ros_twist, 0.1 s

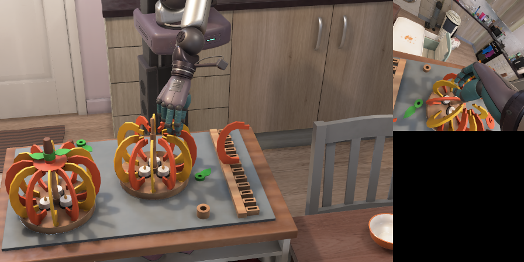R 584 -186 199, 7 -6 -100, 75 -66 9, 13, tips 15 35 124, 21 64 125, 3 62 126, -10 40 66, -22 39 59. Base. Camera 1829 -633 1076, -77 31 -56, 37 93 1

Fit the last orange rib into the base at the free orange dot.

twist: {linear: {x: -0.015, y: 0.232, z: -0.003}, angular: {x: 0.08, y: 0.06, z: 0.67}}
gripper: {position: 0.016}
thumb: {thumb_x: 0.000, thumb_y: 0.000, thumb_z: 0.000}
index: {index_x: 0.006, index_y: -0.018, index_z: 0.000}
middle: {middle_x: 0.013, middle_y: -0.012, middle_z: -0.006}
ring: {ring_x: 0.000, ring_y: 0.000, ring_z: 0.000}
little: {little_x: 0.000, little_y: 0.000, little_z: 0.000}
cmd_vel: {linear: {x: 0.000, y: 0.000}, angular: {z: 0.00}}
